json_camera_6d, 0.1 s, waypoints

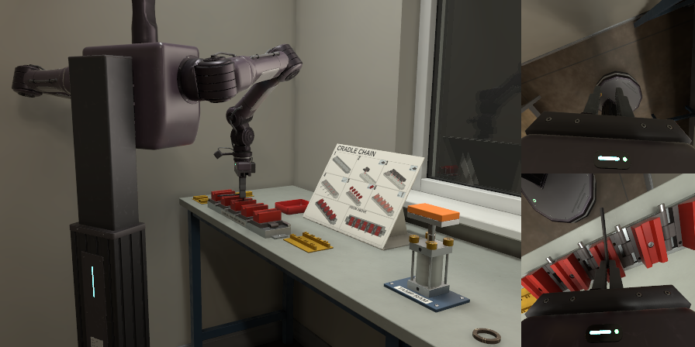R -65 73 1753, -1 99 17, -16 -17 97, 4. L -516 19 1797, 0 99 17, 100 -1 7, 26. Base. Camera 471, 0 -98 -17
{"right": {"position": [-0.065, 0.073, 1.753], "rotation": [-0.987, 0.022, -0.159, -0.161, -0.170, 0.972], "gripper": 0.004}, "left": {"position": [-0.516, 0.019, 1.797], "rotation": [-0.075, -0.170, 0.983, 0.997, -0.008, 0.075], "gripper": 0.026}, "base": [0.000, 0.000, 0.000]}

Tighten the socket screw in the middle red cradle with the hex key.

{"right": {"position": [-0.065, 0.077, 1.754], "rotation": [-0.989, 0.020, -0.145, -0.147, -0.169, 0.975], "gripper": 0.000}, "left": {"position": [-0.516, 0.019, 1.797], "rotation": [-0.071, -0.164, 0.984, 0.997, -0.019, 0.069], "gripper": 0.026}, "base": [0.000, 0.000, 0.000]}
